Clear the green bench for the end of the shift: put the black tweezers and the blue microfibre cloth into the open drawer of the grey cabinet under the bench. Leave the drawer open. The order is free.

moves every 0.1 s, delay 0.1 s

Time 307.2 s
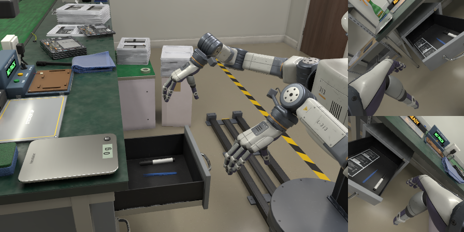C529 R513633533500600500402500482096t515488623i521606624m504606625r487607622l472604602e576618603 L557636434500600500598500518096t515512623i521394624m504394625r487393622l472396602e611602361

hold
Rm500498500
Ri498500500m500481499r500489501l500498501
Ri496500500m500456485r500458494l502476507
Ri495500500m502445462r502437467l506446496
Rm502459456r503449447l507439468
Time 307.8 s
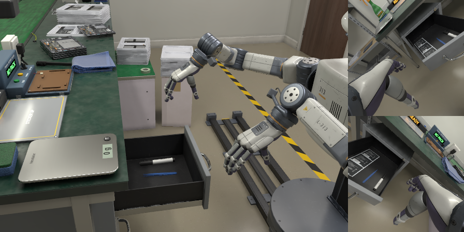C529 R513633533500600500402500482080t515488623i517606624m504561609r488563614l474577609e576618603 L557636434500600500598500518096t515512623i521394624m504394625r487393622l472396602e611602361

Ri498500500m502482469r502477457l505461455
Rl501489465
Rm500499494r500500496l500501484
Rt500501500i500499500m500500495r500501495
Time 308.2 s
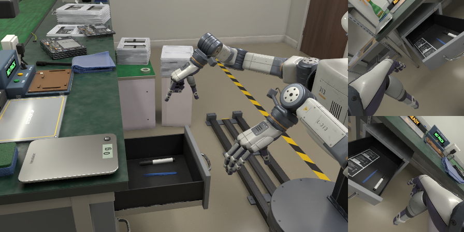C529 R513633533500600500402500482072t515488623i516605624m506543578r490540571l478539563e576618603 L557636434500600500598500518096t515512623i521394624m504394625r487393622l472396602e611602361

R500495509500502500500t500511501i500489501l501500497
R499487524500504500500t500514501i500488501
R499479537500507501500t500514499i500485495r500500499
R499475544500508501500t500511493i500486488
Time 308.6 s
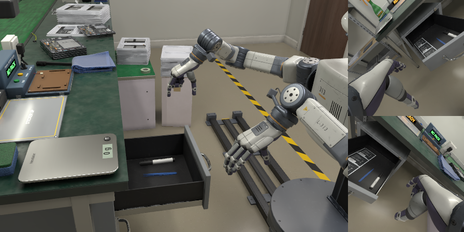C529 R513629540500600500401500487054t515500624i516594625m506544574r490540566l479539560e578617605 L557636434500600500598500518096t515512623i521394624m504394625r487393622l472396602e611602361

R499473547500509501500t500513485i500487483
R498473547500509501500t501510485i501490488
R498473548500509501500t501511489i501490494
R499473548501509501500t501511495i501490499
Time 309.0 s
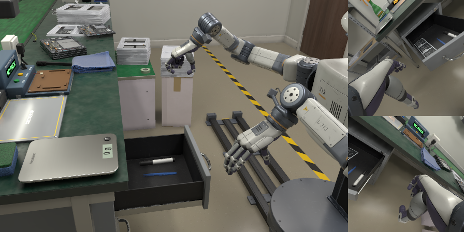C529 R512616563498600499400498502028t516516608i516575608m506543574r490540566l479539560e588612613 L557636434500600500598500518096t515512623i521394624m504394625r487393622l472396602e611602361

R499473548501509501500t501510498i501495500
R498473547500509501500t500503499i500496500
R498474546500508500500
R498476543501508500500t500499500
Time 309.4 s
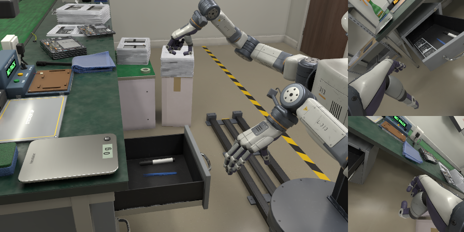C529 R511606582497600500401497514017t517524606i517568608m506543574r490540566l479539560e591609615 L557636434500600500598500518096t515512623i521394624m504394625r487393622l472396602e611602361

R499479538501507501500t500502500
R499481532501506501500t500501500i500498499l500500499
R499484527501505501500t500504499i501495498m500500498r500500498l500501498
R499489520500504501500t500501500i500498500m501500500r500500499l500500499
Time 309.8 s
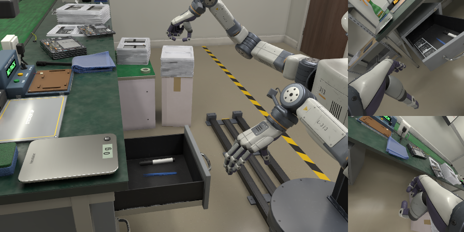C529 R511596599496600501403496524014t517525606i517566607m506543573r490540566l479539559e591605615 L557636434500600500598500518096t515512623i521394624m504394625r487393622l472396602e611602361

R500493513500503500500i500502501m500500501r500500501l500500501
R500497505r500500501l500500501
hold
hold
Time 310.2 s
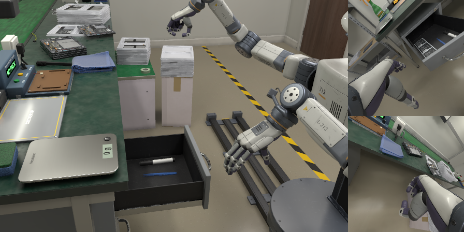C529 R511594602496600501404496527014t517526606i518568608m506543574r490540566l478539560e591605615 L557636434500600500598500518096t515512623i521394624m504394625r487393622l472396602e611602361

hold
B500499500
B500495501
B500490503
B500485504
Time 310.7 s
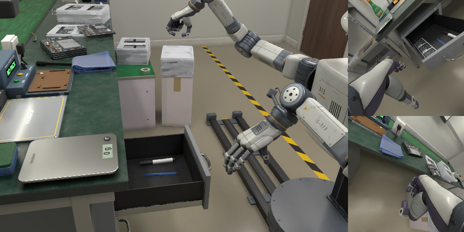C529 R510594603496600501404496526015t517526606i518568608m506543574r490540566l478539560e590605616 L556636435500600500598500518096t515512623i521394624m504394625r487393622l472396602e611602363

R500501501 B500481505
B500476507
B500472508
B500467509
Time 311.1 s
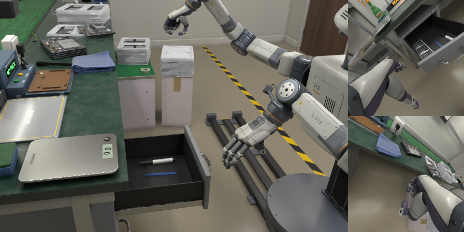C529 R506594611496600501403496524015t517526606i518568608m506543574r490540566l478539560e586605625 L556636443500600500598500520096t515512623i521394624m504394625r487393622l472396602e611602372

B499463510
B498458511
B499455512
B499451513
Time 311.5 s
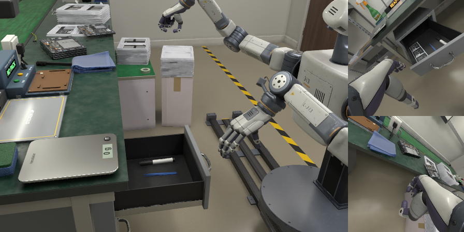C529 R500594621496600501402496522015t517526606i518568608m506543574r490540566l478539560e581605636 L555636455500600500597500523096t515512623i521394624m504394625r487393622l472396602e612602383

B497447514
B496444515
B496440516
B495438517
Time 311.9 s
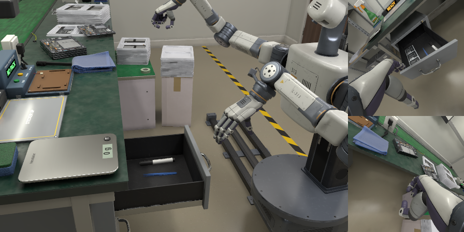C529 R490594640496600501401496517015t517526606i518568608m506543574r490540566l478539560e568605661 L553636477500600500596500528096t515512623i521394624m504394625r487393622l472396602e614602410

B493436517
B492434518
B492432518
B491430519
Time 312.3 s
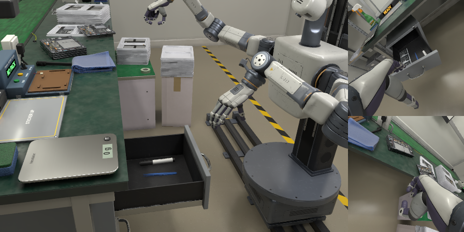C529 R481594657496600501401496512015t517526606i518568608m506543574r490540566l478539560e560605678 L552636497500600500595500533096t515512623i521394624m504394625r487393622l472396602e616602430

B489429519
B487429519
B487428519
B486428520
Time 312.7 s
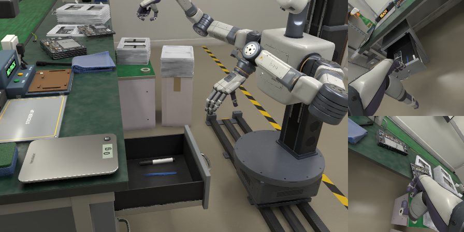C529 R469594681496600500400496505015t517526606i518568608m506543574r490540566l478539560e544605711 L550635527500600500592500539096t515512623i521394624m504394625r487393622l472396602e618602467

B484428520
B484429519
B483431519
B481431519
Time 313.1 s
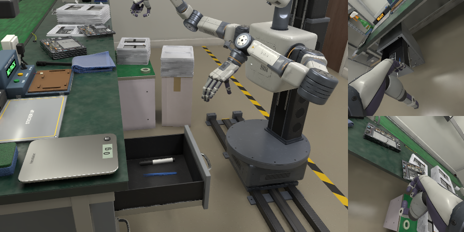C529 R459594702496600500400496499015t517526606i518568608m506543574r490540566l478539560e532605736 L549636553500600500590500544096t515512623i521394624m504394625r487393622l472396602e621602498

B481432519
B481435518
B481438517
B480439517
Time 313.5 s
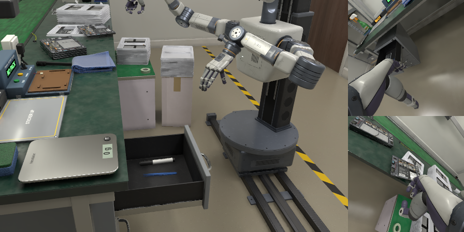C529 R450594722496600500400496493015t517526606i518568608m506543574r490540566l478539560e521605760 L548636578500600500587500549096t515512623i521394624m504394625r487393622l472396602e623602527

B480443516
B481446515
B481449515
B482452514
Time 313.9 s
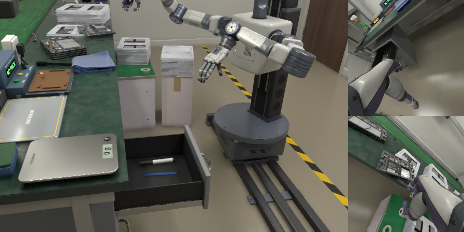C529 R443594737496600500401496489015t517526606i518568608m506543574r490540566l478539560e514605776 L548636597500600500585500553096t515512623i521394624m504394625r487393622l472396602e625602546

B483455513
B483459511
B484463511
B486468509
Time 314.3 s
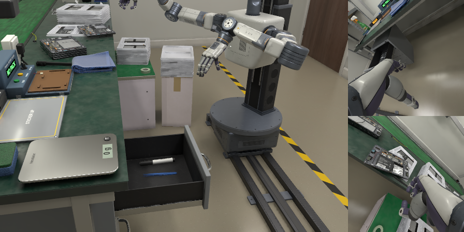C529 R437594752496600499401496485015t517526606i518568608m506543574r490540566l478539560e506605796 L548635616500600500583500556096t515512623i521394624m504394625r487393622l472396602e627602571

B488472508
B490476507
B491480506
B493485505
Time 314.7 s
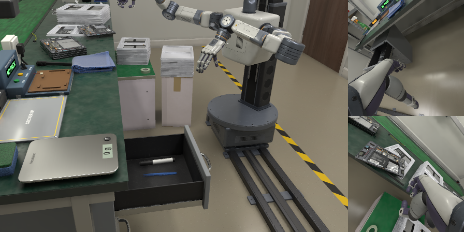C529 R434594759496600499402496483015t517526606i518568608m506543574r490540566l478539560e502605803 L547636625500600500581500558096t515512623i521394624m504394625r487393622l472396602e627602581

B495489503
B497494502
hold
hold
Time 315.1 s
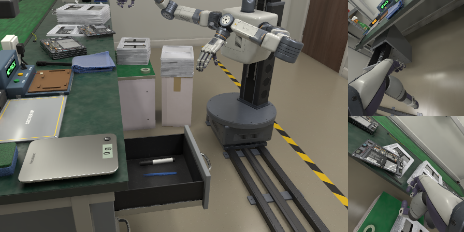C529 R433594761496600499402496482015t517526606i518568608m506543574r490540566l478539560e500605807 L547636629500600500581500559096t515512623i521394624m504394625r487393622l472396602e628602587

hold
hold
R498501500
R489507497500501500500
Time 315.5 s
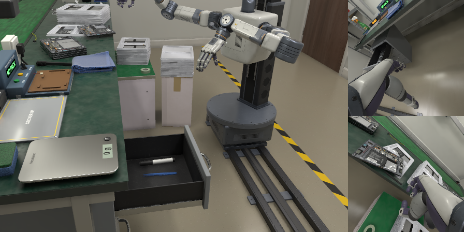C529 R433594761496600499402496482015t517526606i518568608m506543574r490540566l478539560e500605807 L548636629500600500581500559096t515512623i521394624m504394625r487393622l472396602e628602587

R478514493500502500500
R470520491500503500500
R466523491500503500500
R468524491500503501500
